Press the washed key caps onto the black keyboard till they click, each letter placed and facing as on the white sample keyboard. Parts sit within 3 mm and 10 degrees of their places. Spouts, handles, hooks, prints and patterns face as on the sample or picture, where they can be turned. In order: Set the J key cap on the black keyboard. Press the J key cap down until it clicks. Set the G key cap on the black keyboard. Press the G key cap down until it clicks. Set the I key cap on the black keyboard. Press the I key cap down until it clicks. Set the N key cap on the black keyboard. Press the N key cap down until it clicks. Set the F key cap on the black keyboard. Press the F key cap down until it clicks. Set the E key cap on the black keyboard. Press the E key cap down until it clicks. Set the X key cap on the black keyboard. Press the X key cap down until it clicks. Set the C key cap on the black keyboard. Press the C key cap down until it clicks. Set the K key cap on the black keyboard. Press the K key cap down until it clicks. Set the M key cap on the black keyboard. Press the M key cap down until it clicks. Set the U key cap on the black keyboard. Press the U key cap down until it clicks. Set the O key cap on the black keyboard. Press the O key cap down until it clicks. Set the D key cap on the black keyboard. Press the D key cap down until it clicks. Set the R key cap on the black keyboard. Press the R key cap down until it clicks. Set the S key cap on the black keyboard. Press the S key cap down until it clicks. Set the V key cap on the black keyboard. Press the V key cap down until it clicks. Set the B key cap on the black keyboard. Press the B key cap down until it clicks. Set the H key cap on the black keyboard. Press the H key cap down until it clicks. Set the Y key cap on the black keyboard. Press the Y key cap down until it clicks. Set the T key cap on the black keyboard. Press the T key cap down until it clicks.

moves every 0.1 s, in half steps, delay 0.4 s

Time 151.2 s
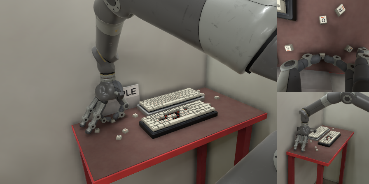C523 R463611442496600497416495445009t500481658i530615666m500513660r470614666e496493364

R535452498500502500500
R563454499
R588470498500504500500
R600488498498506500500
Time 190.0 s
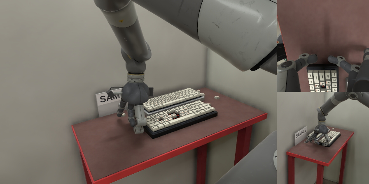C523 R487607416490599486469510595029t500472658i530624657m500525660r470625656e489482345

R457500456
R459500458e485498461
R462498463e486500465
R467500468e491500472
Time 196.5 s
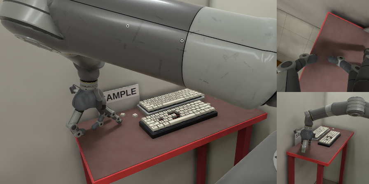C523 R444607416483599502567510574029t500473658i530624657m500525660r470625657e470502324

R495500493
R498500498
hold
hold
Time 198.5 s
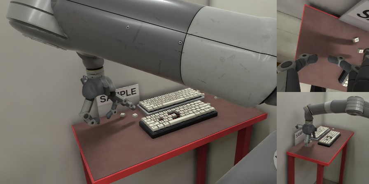C523 R460601424501600502575498566029t500473658i530624657m500525660r470625657e471502328

R500502500
hold
hold
hold
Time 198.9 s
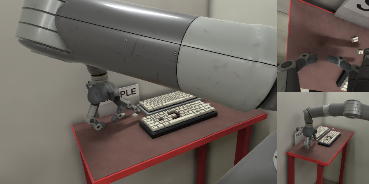C523 R463606426503600502576496565029t500473658i530624657m500525660r470625657e470507331

R500486500
R500472502502500502500
R501462508500494510500
R501462516501488518500
R502478521500486520500
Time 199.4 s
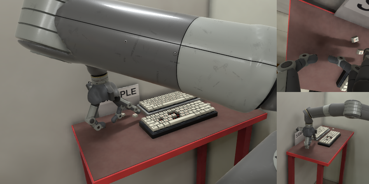C523 R463606426503600502576496565029t500473658i530624657m500525660r470625657e470507331

R501494518498488520500
R499506514499490516500
R500510510500494512500
R499508504
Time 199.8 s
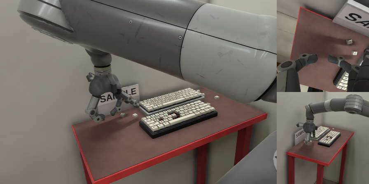C523 R463599428494600503572502569029t500473658i530624657m500525660r470625657e473500332

R500506502
hold
hold
hold
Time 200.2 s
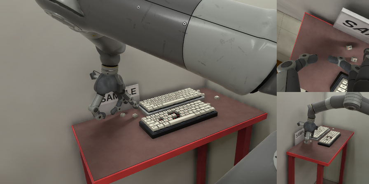C523 R462600431483599502567510574029t500473658i530624657m500525660r470625657e477496338

R495516505
R492532511
R494534509e494528511
R499522504e495520505
R500510500
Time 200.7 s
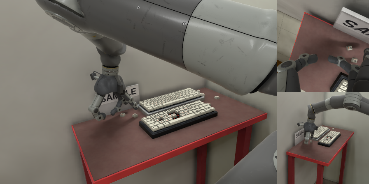C523 R462600431483599502567510574029t500473658i530624657m500525660r470625657e477496338

R498504498
R493502493
R488500486
R476500475
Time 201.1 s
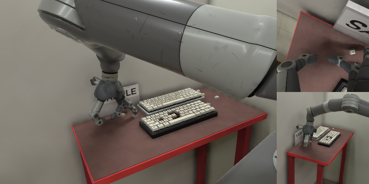C523 R461607433483599501567510574029t500473658i530624657m500525660r470625657e476502340

R466500465
R459500460
R457498458
R457498456e485502461
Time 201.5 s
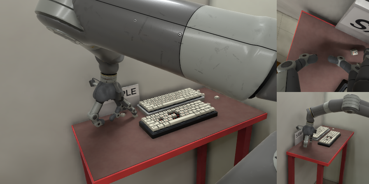C523 R460607431483599502567510574029t500473658i530624657m500525660r470625656e475502339

R457500456e485504461
R459502456e488502463
R459500458e490502464
R462498463e492502468
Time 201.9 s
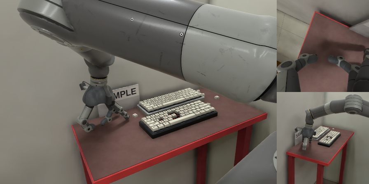C523 R451607423483599502567510574029t500473658i530624657m500525660r470625657e473501331

R469500468e494500475
R480502478e497500483
R488500488e498502489
R493498495
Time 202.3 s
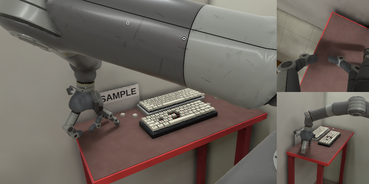C523 R442607413483599502567510574029t500473658i530624657m500525660r470625657e470501322

hold
hold
hold
R502490500
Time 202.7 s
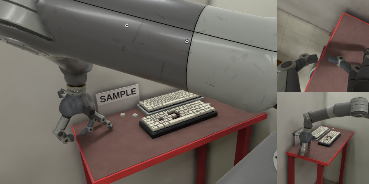C523 R437607408483599502567510574029t500473658i530624657m500525660r470625657e469501318

R502480500
R502474500
R507472505500500498500
R527472519499502494500
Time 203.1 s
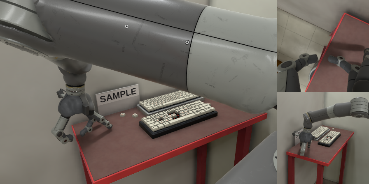C523 R436607408483599502567510574029t500473658i530624657m500525660r470625657e469501318

R547474531500504490500
R558484539500504488500e502504523
R560494541501506486500
R561502544501506486500
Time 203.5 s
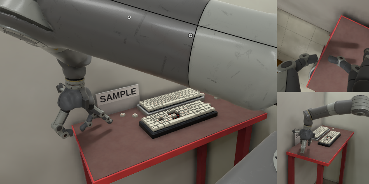C523 R438601409484599502567509573029t500473658i530624657m500525660r470625657e470498317

R561506544501506486500
R556514539501506486500
R546524529500504490500
R527532519499504494500
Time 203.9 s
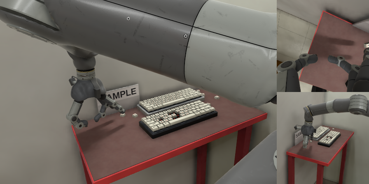C523 R451598417494600503571503570029t500473658i530624657m500525660r470625657e471498322

R514532511501502496500
R504522503
R500510498
hold
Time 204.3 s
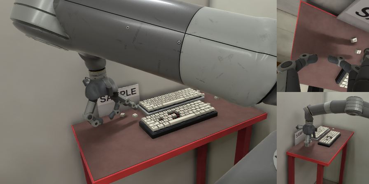C523 R462602425502600503573497568029t500473658i530624657m500525660r470625657e471502329

hold
R500500500
hold
R500498500
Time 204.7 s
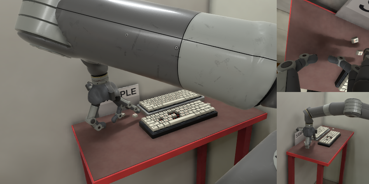C523 R463606426503600503574496567029t500473658i530624657m500525660r470625657e471505331

R500486500e498502498
R500474502500500502500e503490496
R501464508500496510500e513470508
R501462518499490518500
R500476520498490522500
R498494520500492520500
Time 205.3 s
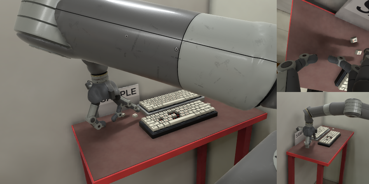C523 R463605426503600503574496567029t500473658i530624657m500525660r470625657e471505330

R497506516501494516500
R498510510500494512500
R501508506
R502506500
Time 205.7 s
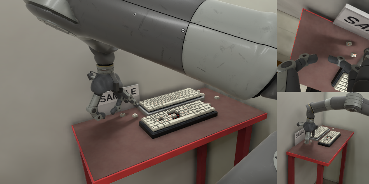C523 R463599429490599502569506572029t500473658i530624657m500525660r470625657e475498334

hold
R500500500
hold
hold
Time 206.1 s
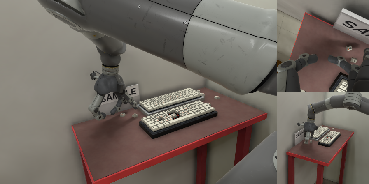C523 R462600431483598502566510574029t500473658i530624657m500525660r470625657e477496338

R495516505
R492532511
R494534509
R497522504
R500512500
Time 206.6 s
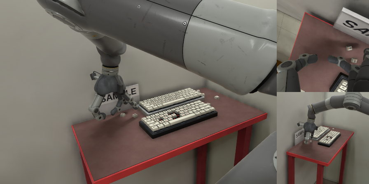C523 R462601431483598502566510574029t500473658i530624657m500525660r470625657e477496338

R498504498
R495500493
R488500486
R476500475
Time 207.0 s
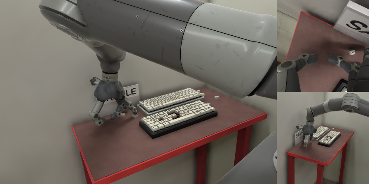C523 R461607433483599502566510574029t500473658i530624657m500525660r470625657e477500341

R466500465e485502469
R459500458e483504462
R457502458
R457500458
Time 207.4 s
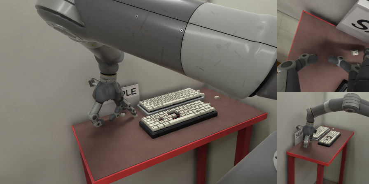C523 R459607431483599502566510574029t500473658i530624657m500525660r470625657e476500339

R459498458
R459498456
R459500458
R462500463498500500500e490506468
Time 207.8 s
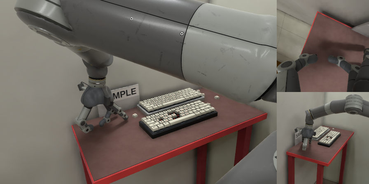C523 R450607422483599502566510574029t500473658i530624657m500525660r470625657e473500331

R469500468
R478502478
R488500488
R495500495
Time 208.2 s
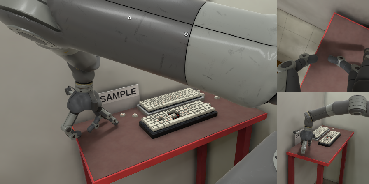C523 R441607412483598502566510574029t500473658i530624657m500525660r470625657e471500323

hold
hold
hold
R500490500
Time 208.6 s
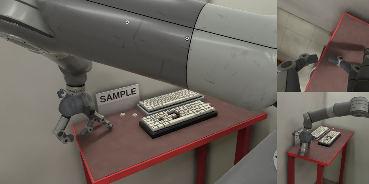C523 R437607408483599501567510574029t500473658i530624657m500525660r470625657e469501319

R500478500
R502472500
R509472504500502498500
R527474517501502494500
R545476531500504490500
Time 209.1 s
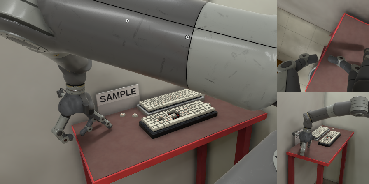C523 R436606408483599501566511574029t500473658i530624657m500525660r470625657e469500318

R558484541500506488500e504506525
R561494544501506486500e501514527
R563502544501506486500e502514531
R561504544501506486500e502516533
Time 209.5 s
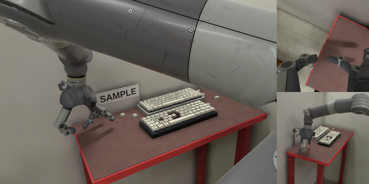C523 R441600410486599502568508573029t500473658i530624657m500525660r470625657e471497318

R556514537500504488500e501522531
R543526530500504490500
R527532519499504492500
R515532509
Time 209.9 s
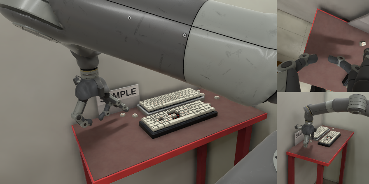C523 R454599420496600503572501570029t500473658i530624657m500525660r470625657e471498324

R504520501
R502510500
hold
R500500500
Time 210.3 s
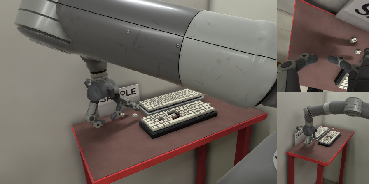C523 R463604426503600502574496568029t500473658i530624657m500525660r470625657e471504331

hold
hold
R500488502
R500474502500498502500
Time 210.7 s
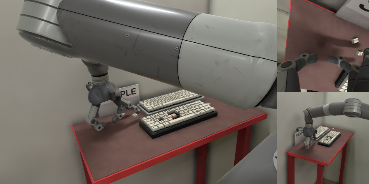C523 R463607426503600503574496568029t500473658i530624657m500525660r470625657e471505331

R501462508500494510500
R501462516501492518500
R500476520500492520500
R499494518498492520500
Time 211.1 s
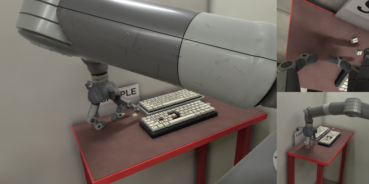C523 R463605426503600503573496568029t500473658i530624657m500525660r470625657e471505331

R497506514499494516500
R500510510500496512500
R499508504
R498504502
